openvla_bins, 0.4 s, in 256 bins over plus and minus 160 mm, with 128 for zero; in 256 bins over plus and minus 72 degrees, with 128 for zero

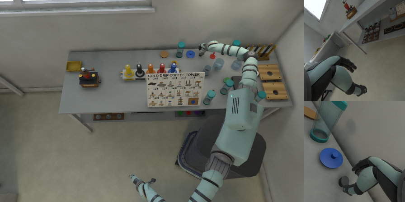R 426 -425 1672, 1 40 92, -31 -87 38, 44, tips 13 11 105, 17 67 105, 3 68 105. L -102 535 1317, 1 40 92, 81 53 -25, 51, tips 13 -8 105, 18 -71 106, 4 -71 105. Base. Camera 1419, -1 -40 -92

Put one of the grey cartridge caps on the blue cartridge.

128 131 135 128 128 128 140 128 128 128 128 128 128 128 128 128 128 128 128 128 128 128 161 128 128 128 128 128 128 128 128 128 128 128 128
